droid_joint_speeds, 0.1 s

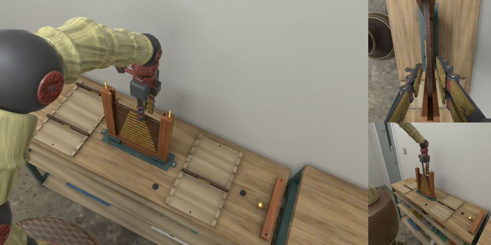R joints 0 7 32 91 0 50 89, 582 4 276, 0 0 -100, 100 2 0, 27. Torso joints 249. Base. Camera 72 -278 1103, 54 15 -83, 42 -90 12

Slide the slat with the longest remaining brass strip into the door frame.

[-0.01, -0.50, 0.06, 0.47, 0.00, -0.03, 0.01, 0.79, 0.000, 0.000, 0.000, 0.00]
